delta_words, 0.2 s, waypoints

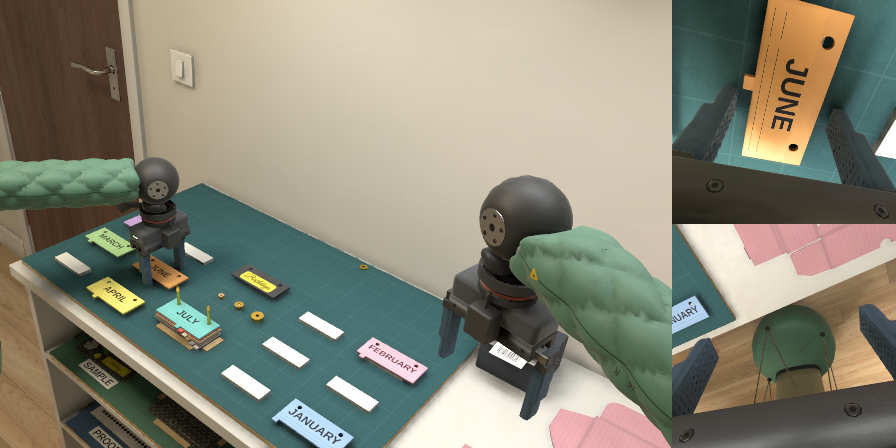R 207 515 543, 0 100 0, 64 0 -77, 110. L -306 775 1076, 0 100 0, 62 0 78, 70. Camera 1606, 3 51 86, 100 -6 0

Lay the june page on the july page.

R right 0 tipaway 0 L right 0 close 24
